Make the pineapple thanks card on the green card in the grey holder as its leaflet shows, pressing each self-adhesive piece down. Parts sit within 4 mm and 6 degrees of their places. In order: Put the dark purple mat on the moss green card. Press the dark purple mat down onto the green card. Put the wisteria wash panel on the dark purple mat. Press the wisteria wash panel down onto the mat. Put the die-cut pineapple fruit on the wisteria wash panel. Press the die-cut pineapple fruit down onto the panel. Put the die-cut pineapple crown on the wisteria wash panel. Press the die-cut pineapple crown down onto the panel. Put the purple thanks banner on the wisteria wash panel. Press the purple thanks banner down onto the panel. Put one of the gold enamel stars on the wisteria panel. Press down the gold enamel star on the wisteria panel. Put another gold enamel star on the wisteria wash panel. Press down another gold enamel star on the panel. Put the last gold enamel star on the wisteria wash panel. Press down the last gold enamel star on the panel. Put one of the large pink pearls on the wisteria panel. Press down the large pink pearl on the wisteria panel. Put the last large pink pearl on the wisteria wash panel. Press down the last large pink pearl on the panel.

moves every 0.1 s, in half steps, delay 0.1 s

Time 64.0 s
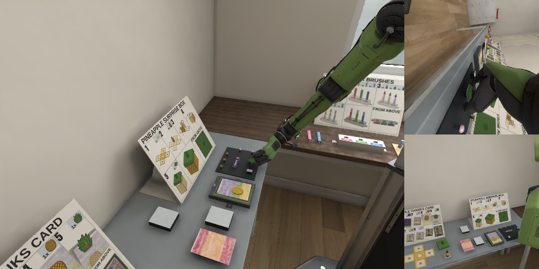C532 R555674472427565523467497406033t515514625i515580625m506543574r490540566e615580454

hold
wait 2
Rt501504500i500496500
Rt501512500i500488500
hold
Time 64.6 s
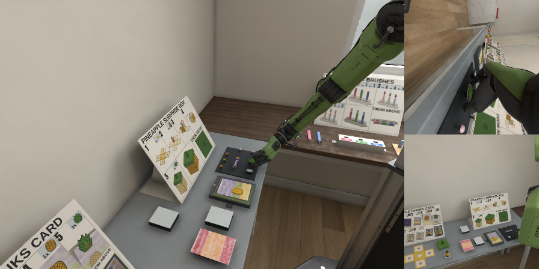C532 R556675472427564524467497406032t515514625i515579625m506543574r490540566e614580453

hold
Rt500500499i501497499m500500499r500500499
Rt500501499i501496499m500500497r500500497
hold
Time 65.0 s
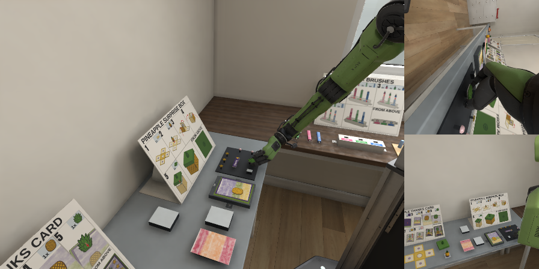C532 R555674472427564524467497406021t515522625i515573626m506543574r490540566e614580453

R499494502497498495500t500505499i500492499m500500497r500500497
R499486502497498491500m500500497r500500497
R498476499494494492500m500500497
R494470494496490494500t500506499m500500497r500501498
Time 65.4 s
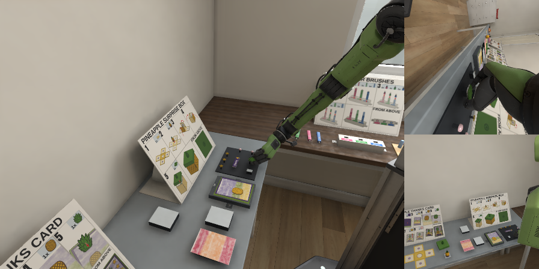C532 R555673472430568522468497405021t515521624i515572625m506544569r490540561e616578456

R482464479496488494500i501495499r500501498
R469462460496486494500m500501498
R454466442497488497500
R445476431
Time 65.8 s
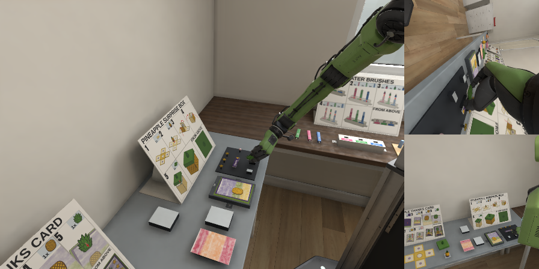C532 R551666466431571514476495403021t515522624i515572625m506544566r490541559e618570463

R441484423
R442488422499502502500
R442492422501504504500
R442494422502508507500
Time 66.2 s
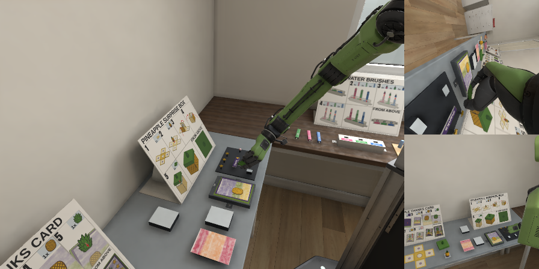C532 R539663451430570514476495403021t515522624i515572625m506545566r490541559e616568465

R442496422502508507500
R444496422504510506500
R451494431504510506500
R460494444503508503500
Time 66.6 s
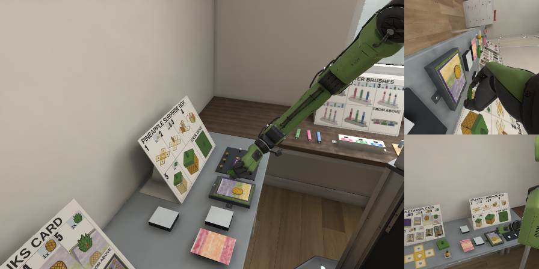C532 R528662437428567519471496404021t515522624i515572625m506545566r490541559e615575459

R473496461501506503500
R481496475
R492498487
hold
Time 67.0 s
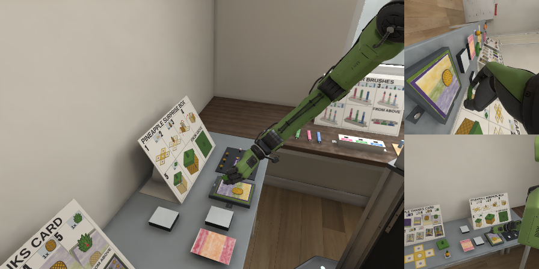C532 R521661428428565524466497406021t515522624i515572625m506545566r490541559e614579454

hold
hold
R500504500
R500518500502500501500t501506499i500494499e500518500
R500532500e499534502
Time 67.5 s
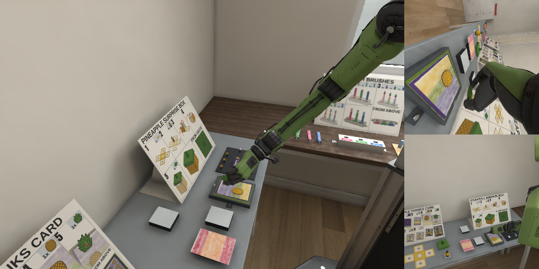C532 R521662428428565524466497406021t515522624i515572625m506545566r490541559e614580454

R498538499e499540504
R498530499e499532504
R500516500e499520504
hold
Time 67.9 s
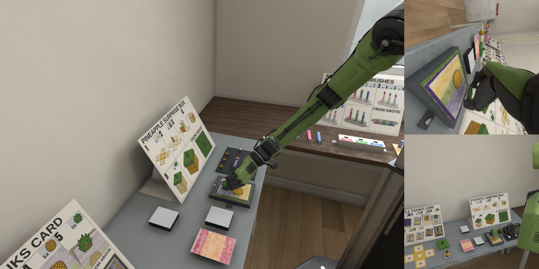C532 R521669428428565524467497406021t516522624i514572625m506545566r490541559e614587454

R503498499500500500500
hold
R500500500
R500502500
R500510500
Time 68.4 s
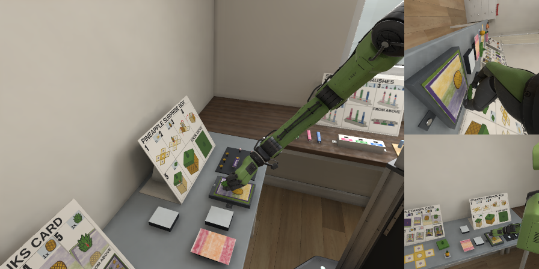C532 R521669428428565524467498406021t516522624i514572625m506545566r490541559e614587454

R500516500501500503500
R500516500501500503500
R501514498501500503500
hold
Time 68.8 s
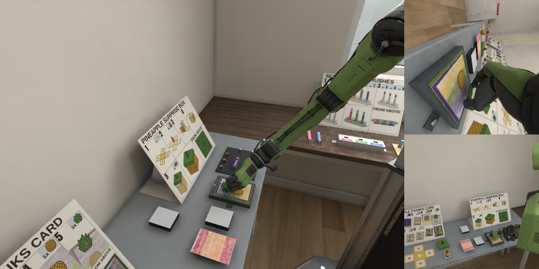C532 R521671428427564525466498406021t516522624i514572625m506545566r490541559e614589452

hold
hold
Rt500503500i500497500
Rt499500500i500499500
Rt500498500i500501500
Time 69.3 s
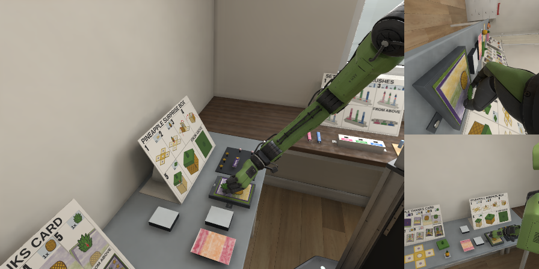C532 R521672428427563525466498406022t515521624i514572625m506545566r490541559e614590451

Rt500497500i500503500
Rt500497500i500503500
Ri500503500
Rm500499504r500499503
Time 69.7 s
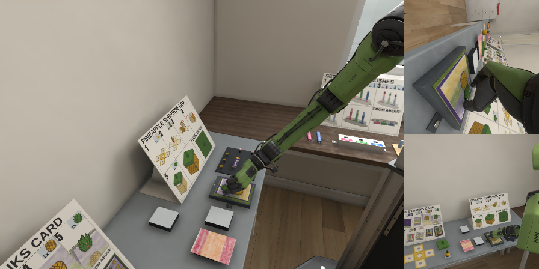C532 R521672428427563525466498406026t515519624i514575625m506545566r490541559e614590451

Ri501501500m500499505r500499505
R500496500503500499500m500500506r500499505
R501488498508500496500m500500504r500500504
R503484505510498495500m500500503
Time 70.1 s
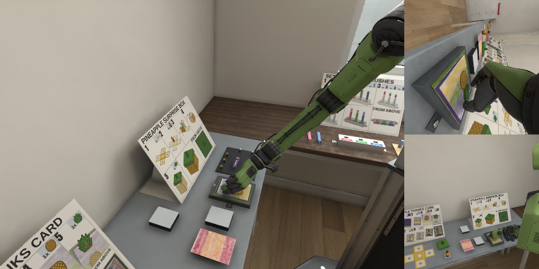C532 R521671428427563526466499406028t515517624i515576625m506544572r490540564e614590451

R508488520508498494500
R513494530506498496500r500500501
R514498534506498496500
R511506525505498497500
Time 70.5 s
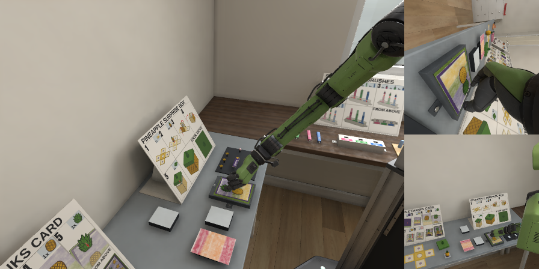C532 R523669432429565528468506405027t515517624i515576625m506544574r490540566e614586456

R506514513504500499500
R504516501502502501500
R501510498
hold
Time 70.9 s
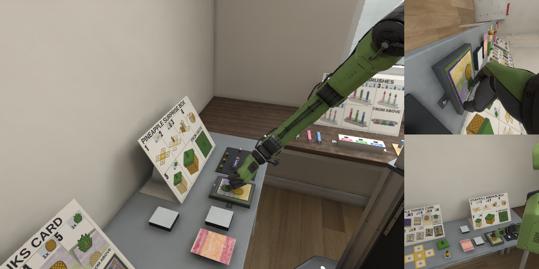C532 R524671434429564529468508406027t515517624i515575625m506544574r490540566e614585456

Ri501502500
hold
R502496507499500497500t500492500i501512500
R504484514495498496500t500483500i502523500
R507472530491496495500t500481500i502528499
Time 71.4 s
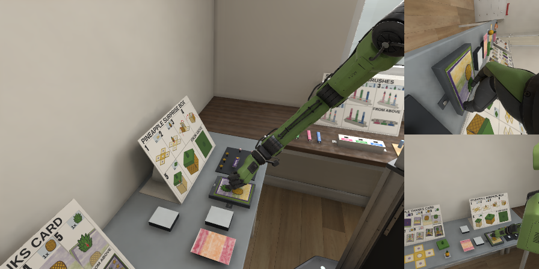C532 R524671435429564529468507406029t515516624i515577625m506544574r490540566e614585456

R514468551491494491500i500512500
R521472570492494487500i499500500
R523482582494496485500
R524490586496498488500
